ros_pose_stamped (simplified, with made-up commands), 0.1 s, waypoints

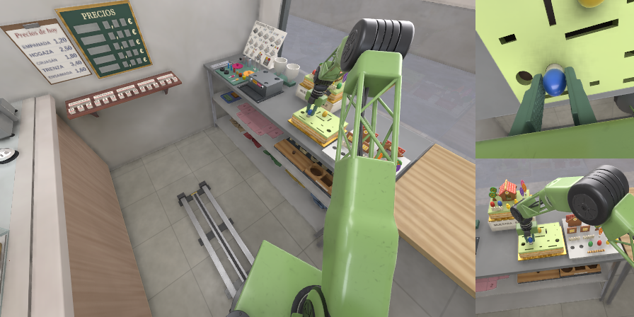R 1007 257 67, 0 0 -100, -44 -90 0, 28. Camera 6 230 760, 54 29 -79, 47 -88 0
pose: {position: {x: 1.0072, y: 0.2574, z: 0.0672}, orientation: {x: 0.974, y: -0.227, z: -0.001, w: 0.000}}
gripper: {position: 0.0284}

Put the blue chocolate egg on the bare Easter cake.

pose: {position: {x: 1.0072, y: 0.2571, z: 0.0552}, orientation: {x: 0.974, y: -0.228, z: -0.002, w: 0.001}}
gripper: {position: 0.0265}
